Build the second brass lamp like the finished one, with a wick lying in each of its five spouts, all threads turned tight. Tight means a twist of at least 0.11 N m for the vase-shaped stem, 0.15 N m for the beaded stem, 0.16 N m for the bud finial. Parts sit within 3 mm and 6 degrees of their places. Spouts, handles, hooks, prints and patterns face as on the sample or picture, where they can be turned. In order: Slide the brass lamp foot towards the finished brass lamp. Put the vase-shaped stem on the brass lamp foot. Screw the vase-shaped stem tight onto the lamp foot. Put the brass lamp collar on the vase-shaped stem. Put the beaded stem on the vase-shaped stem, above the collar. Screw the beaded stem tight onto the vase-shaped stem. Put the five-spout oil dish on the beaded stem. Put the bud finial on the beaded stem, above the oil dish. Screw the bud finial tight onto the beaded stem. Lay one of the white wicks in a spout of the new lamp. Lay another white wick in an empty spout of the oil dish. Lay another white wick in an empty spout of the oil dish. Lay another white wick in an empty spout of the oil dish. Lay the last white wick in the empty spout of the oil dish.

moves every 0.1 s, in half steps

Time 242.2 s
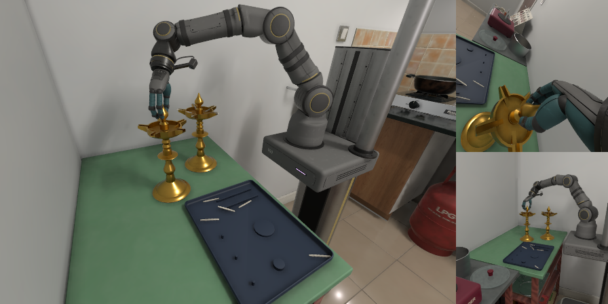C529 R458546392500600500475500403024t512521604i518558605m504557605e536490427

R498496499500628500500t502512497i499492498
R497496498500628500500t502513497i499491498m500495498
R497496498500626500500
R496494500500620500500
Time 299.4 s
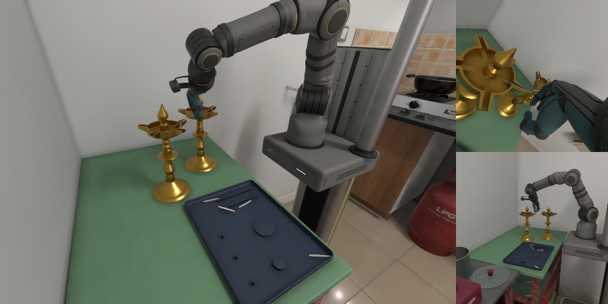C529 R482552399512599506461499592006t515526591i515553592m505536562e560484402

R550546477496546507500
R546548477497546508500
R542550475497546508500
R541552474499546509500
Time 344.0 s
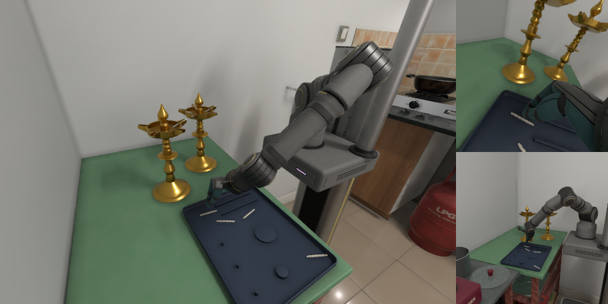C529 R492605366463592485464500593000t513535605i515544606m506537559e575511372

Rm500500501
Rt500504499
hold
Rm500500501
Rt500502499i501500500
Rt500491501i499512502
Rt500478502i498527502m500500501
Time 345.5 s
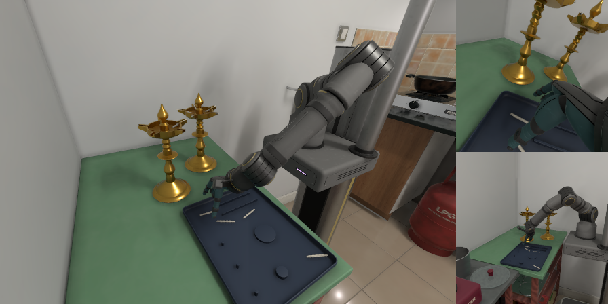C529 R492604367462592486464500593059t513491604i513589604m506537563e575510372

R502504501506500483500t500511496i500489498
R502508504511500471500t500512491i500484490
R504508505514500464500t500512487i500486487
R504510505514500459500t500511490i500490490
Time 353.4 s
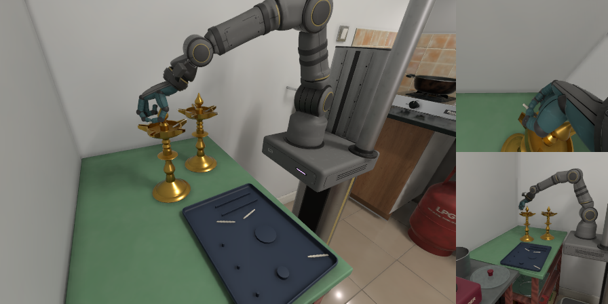C529 R454549377494594466402501520000t515532590i516545591m506537554e554481414

R502532501
R502530501
R502524501i501496498
R500518500
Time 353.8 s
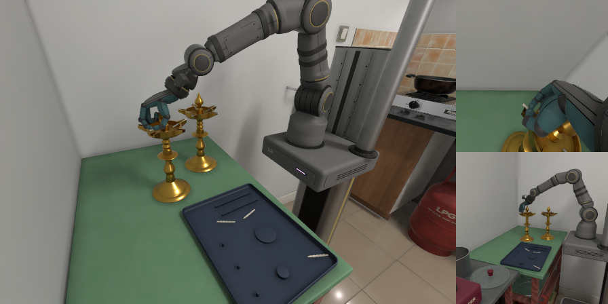C529 R455554377494594466402501520000t515532590i516545591m506537554e553482413

hold
R500506500
hold
hold
hold
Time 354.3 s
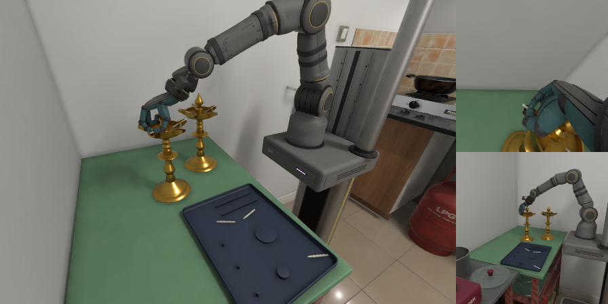C529 R455556377494594466402501520000t515532590i516544591m506537554e553482413

Rt500502499i500497498
R497498501503500499500t500501500i500499500
Rt500499500i500501500
Rt500498500i500502500
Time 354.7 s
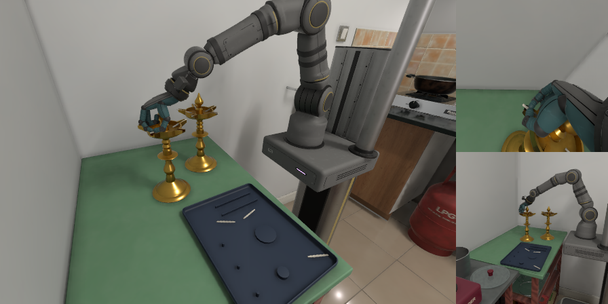C529 R455555377494594467402501520000t515532590i516545592m506537554e553482412

R499494502503500499500t500498500i500502500
R501488503t500497500i500503500
R500476504t500495500i499507500m500500504
R502466504t500496500i499506500m500500505
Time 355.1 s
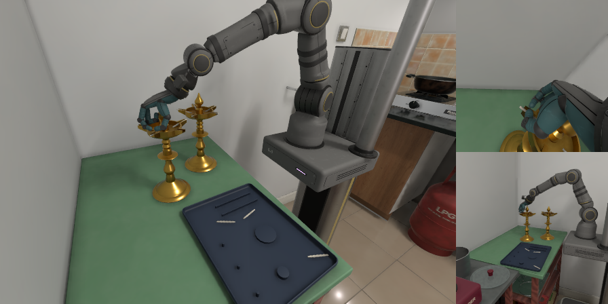C529 R455554377494595468402501520000t515529590i516548592m506537554e553482413

R508456498m500499506
R521456485m500500504
R548472462m500500503
R574496443
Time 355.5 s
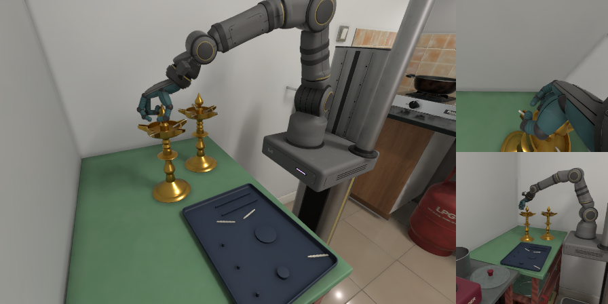C529 R458547375494595468402501520006t515526590i515553592m506536561e557480414

R597526434
R608546438
R609562451
R612570462m500500501
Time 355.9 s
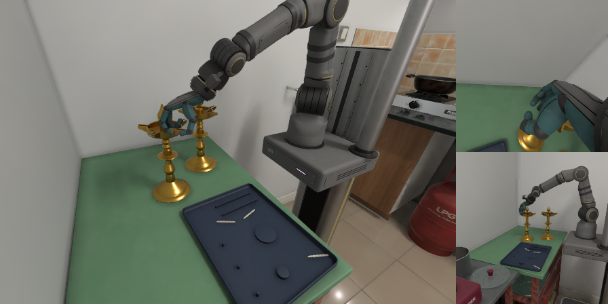C529 R473552366494595468402500520006t515526590i515553592m506536562e565478415

R610578473504508498500
R610582480509516496500
R607586492515526495500
R604588500518532495500
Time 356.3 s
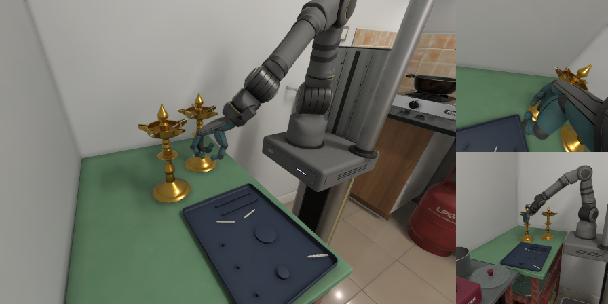C529 R494567361493596473404501527006t515526590i515553592m506536563e570478414

R599590509519538493500
R596594514521540490500
R590600519522542488500
R584604525520540487500
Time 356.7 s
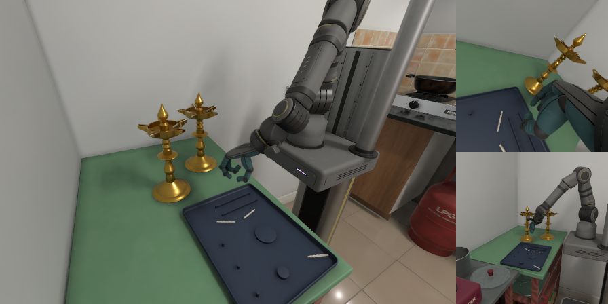C529 R511583363493599486412500548006t515526590i515553592m506536563e573481403

R574608528519538489500
R564608529518536487500
R544600524514528490500
R527582517509522489500
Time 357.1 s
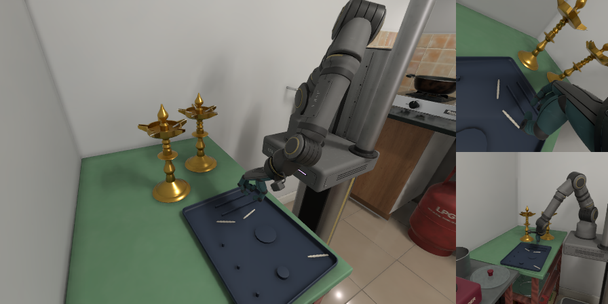C529 R523601368497600498425499566006t515526590i515553592m506536563e575490388

R511552509
R504524505
hold
hold
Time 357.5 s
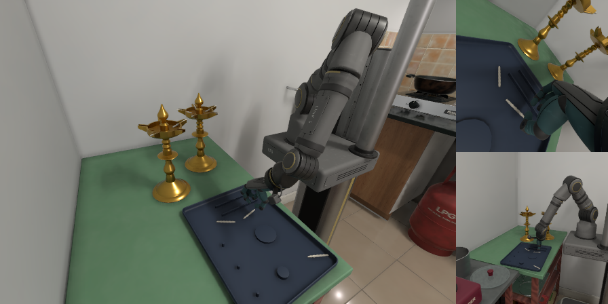C529 R525608369500600500428500569006t515526590i515553592m506536563e574495384

R497498501500500500500
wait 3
R499500502
hold
hold
R491506492
R484512485
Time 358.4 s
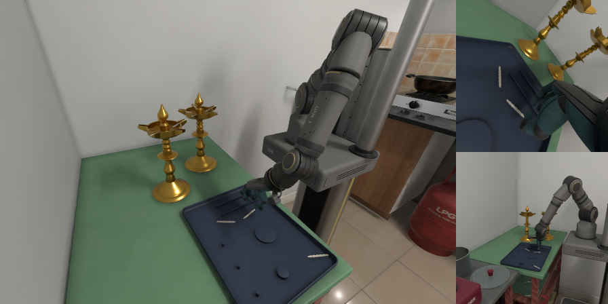C529 R524608368500600500428500569006t515526590i515553592m506536563e573495384

R476520478
R478524479
R484528485
R489528491
